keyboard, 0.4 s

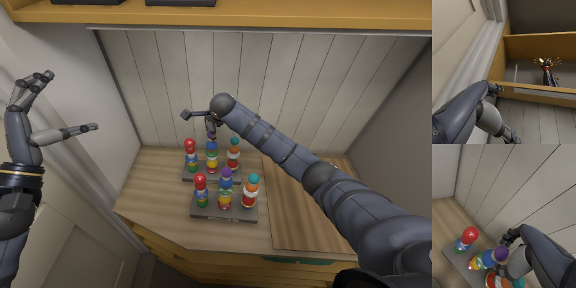R -16 516 532, 1 100 -1, -20 1 98, 42, tips 14 17 125, 24 74 125, 6 75 125, -10 41 61, -22 41 54. L -293 234 327, 49 3 87, 48 82 -30, 96, tips 15 12 123, 21 -106 124, 4 -106 125, -13 -107 122, -28 -104 102. Camera 787, 0 73 68, 100 0 0

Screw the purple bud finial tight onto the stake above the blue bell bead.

R> d1 q43 x1 thumb 0 1 0 ring 0 -1 3 little -1 0 1
